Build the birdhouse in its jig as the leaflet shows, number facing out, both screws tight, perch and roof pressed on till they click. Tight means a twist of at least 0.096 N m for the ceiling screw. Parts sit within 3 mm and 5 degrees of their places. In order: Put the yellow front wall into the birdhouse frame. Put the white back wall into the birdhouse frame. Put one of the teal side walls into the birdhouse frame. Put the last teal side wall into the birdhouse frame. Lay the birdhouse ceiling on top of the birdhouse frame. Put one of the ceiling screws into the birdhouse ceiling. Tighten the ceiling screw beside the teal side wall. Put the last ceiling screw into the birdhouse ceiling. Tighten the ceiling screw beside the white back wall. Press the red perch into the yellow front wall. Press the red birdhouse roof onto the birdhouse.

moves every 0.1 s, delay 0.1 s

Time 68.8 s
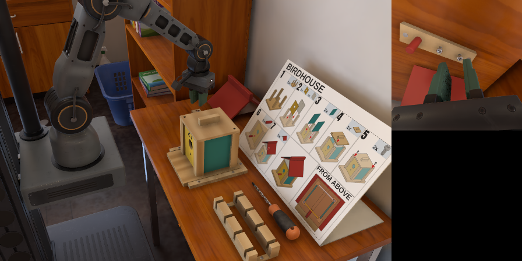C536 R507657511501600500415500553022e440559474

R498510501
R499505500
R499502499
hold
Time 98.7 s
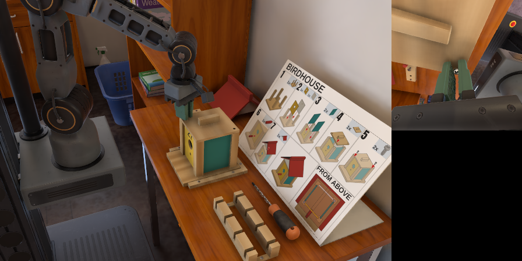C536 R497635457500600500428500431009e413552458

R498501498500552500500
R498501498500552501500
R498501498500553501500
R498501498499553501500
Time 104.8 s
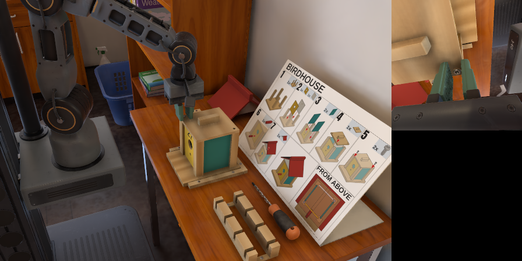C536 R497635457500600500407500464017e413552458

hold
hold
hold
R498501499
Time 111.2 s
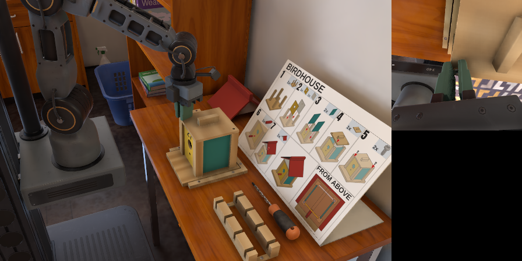C536 R497635457499600501568501426009e413552458

hold
hold
hold
hold
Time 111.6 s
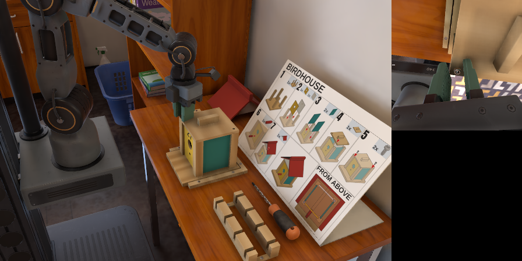C536 R497635457499600501568501426022e413552458

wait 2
R499495499500499500500
R499490500500496500500
R500488504500489500500
R502489509500480500500
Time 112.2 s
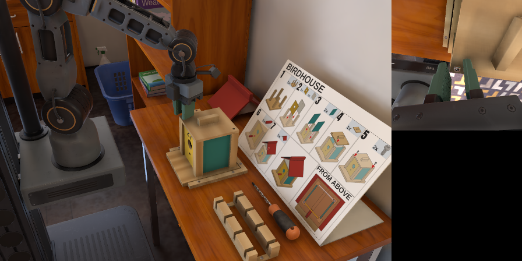C536 R497633458499600500571501430022e412552458

R504495514500470500500
R504502517500463500500
R505505519500460499500
R505506520500460499500
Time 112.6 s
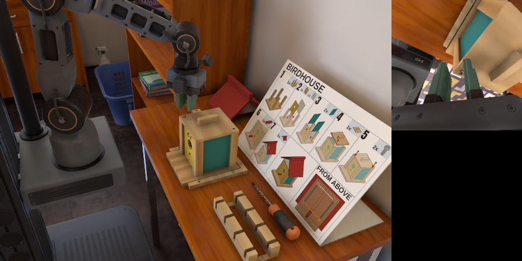C536 R499631465499600500596501471022e414552458

R505507520500459500500
R505507519501459500500
R505507519501458500500
R505506519500459500500
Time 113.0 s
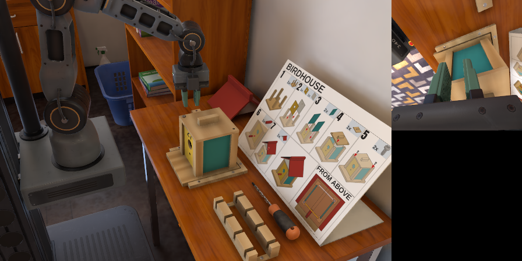C536 R502634473499600500597501526022e418552459

R506506520500459500500
R505507520501458500500
R505509520501459500500
R506511521500459499500
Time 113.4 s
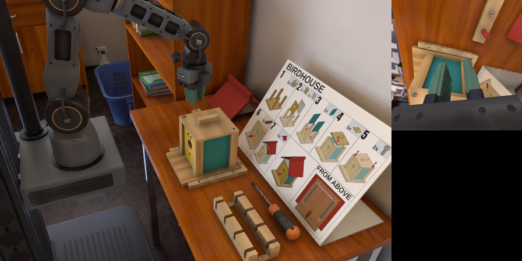C536 R505637483499600500556501583022e425553462

R506516522500460499500
R506522524500461500500
R507529525501464500500
R507533525501467500500
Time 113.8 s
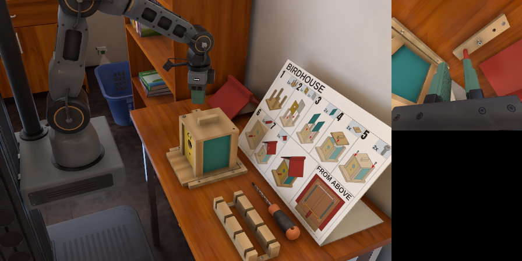C536 R508645494500600499499501600022e433556466

R506533521500473499500
R504530516500479499500
R502524510501486500500
R501517506501493500500
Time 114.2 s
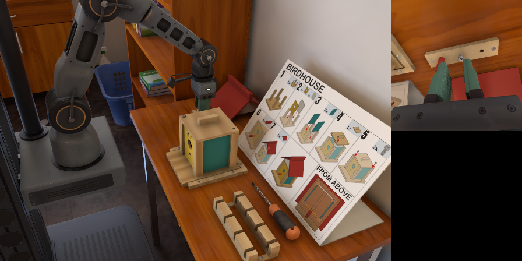C536 R511657502500600500464500593022e441559471

R499510502
R499505500500499499500
hold
hold
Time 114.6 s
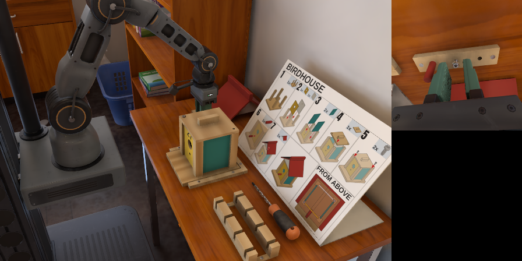C536 R511663504500600500458500591022e444561473

hold
R498504498500501500500
R498508498
R498508498
R498506499
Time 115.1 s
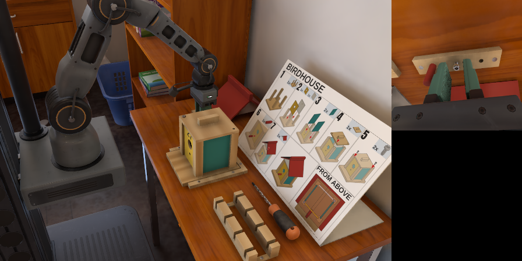C536 R511664503500600500458500591022e445561473

hold
hold
R499501499500500500478
hold
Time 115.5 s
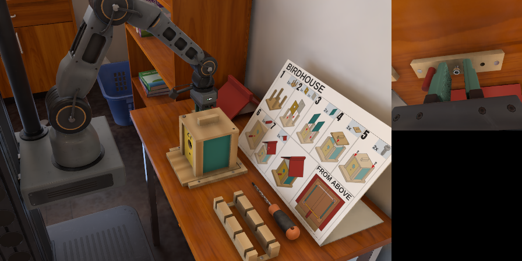C536 R511666503500600500458500591022e445562474

hold
hold
hold
hold
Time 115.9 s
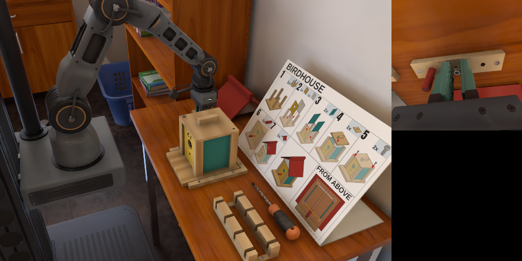C536 R511666503500600500458500591010e446562474

hold
hold
R499497499
R499492499501498500500
R500484496501492500500
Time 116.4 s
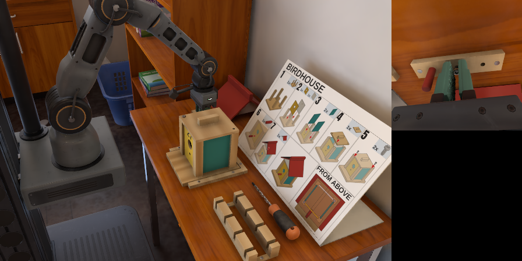C536 R511665503500600500458500591010e445561473

R501477491500485500500
R503469486499476500500
R504463483500469500500
R504460481500464500500
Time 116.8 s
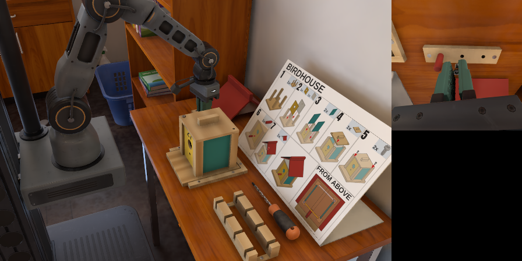C536 R512654499500600500434500575010e439558469

R505460479500461500500
R506461479500461500500
R506463477500460499500
R506468472499461499500
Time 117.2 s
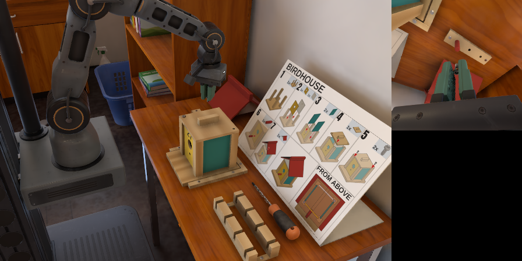C536 R515636490499600501403499526010e433555464

R508475468499463500500
R511483463500464500500
R512489459500465500500
R512494455499465500500
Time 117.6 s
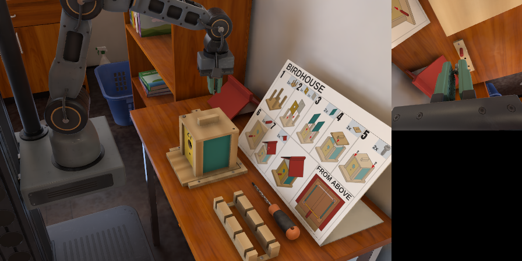C536 R520626476499600501405500470010e433555461

R513498453499466500500
R513502453500468500500
R512505456500470500500
R511507462499474499500
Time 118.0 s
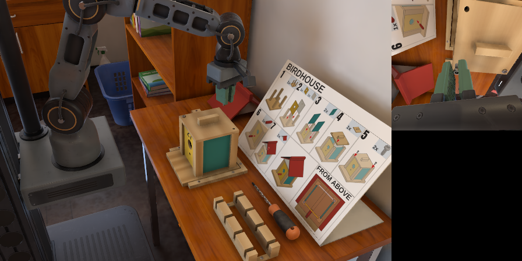C536 R526625456498600501431499428010e439557456

R508509470499479499500
R505509480500485500500
R503509487500491500500
R500508494500496500500
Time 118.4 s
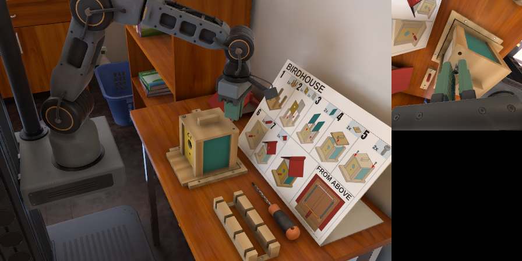C536 R530628444498600500454499411010e444559453

R498505498
hold
hold
hold
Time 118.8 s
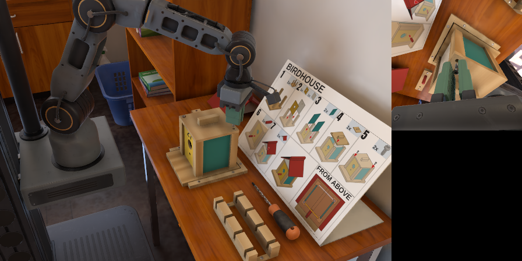C536 R530630443498600500456499410010e444559453

R499501499
R499503498500500499500
R499504498
R499504498
R499505499
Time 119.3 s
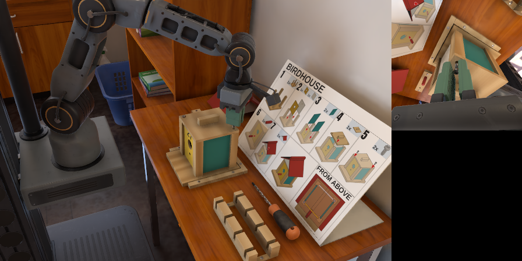C536 R531631443499600500456500410010e444559453

R499505499
R499504499
R498504499
R498504499
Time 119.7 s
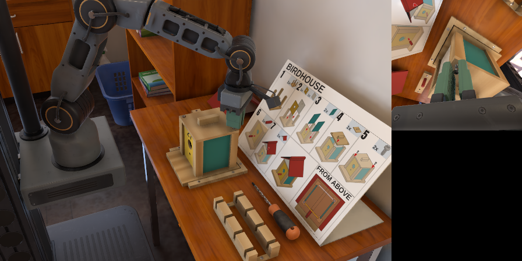C536 R531633443499600500456500410010e445560453

R498504499
R498504499
R498504499
R499504499
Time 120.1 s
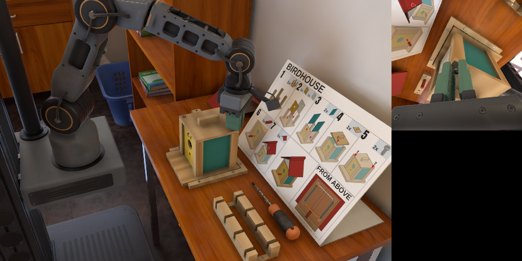C536 R531634443499600500456500410010e445560453

R499503499
R499503499
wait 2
R499503499500514500500
R499503499500528500500
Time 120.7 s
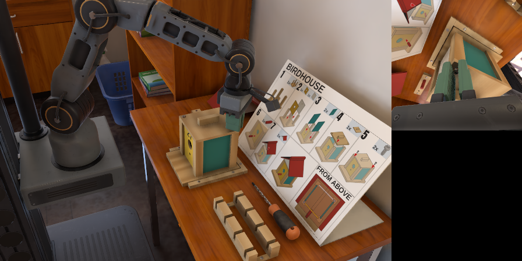C536 R531635443499600500453500412010e445560453

R499503499500540500500
R499503500500548500500
R499502500500552500500
R499502500500553500500
